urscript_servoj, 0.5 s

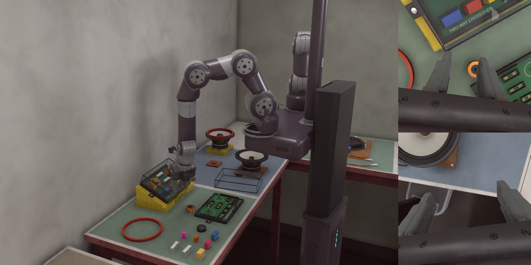R joints 67 10 64 112 100 22 -18, 208 -330 166, 32 17 -93, 49 -87 1, 94. L joints 40 26 63 89 109 24 4, 351 317 118, 36 -20 -91, -48 -88 0, 40. Torso joints 917. Base. Camera -565 1387 828, 57 -75 -32, -80 -60 -2
servoj([1.1722, 0.1770, 1.1122, 1.9608, 1.7512, 0.3764, -0.3208]) # right
rq_move(0) # right
servoj([0.6922, 0.4544, 1.1012, 1.5594, 1.8952, 0.4198, 0.0615]) # left
rq_move(147) # left
set_torso([0.917])
set_base([0.000, 0.000, 0.0000])

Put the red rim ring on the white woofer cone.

servoj([1.1709, 0.1754, 1.1137, 1.9603, 1.7533, 0.3757, -0.3215]) # right
servoj([0.9173, 0.7317, 0.8589, 1.4019, 1.7903, 0.3786, 0.3326]) # left
set_base([0.000, 0.000, 0.0001])
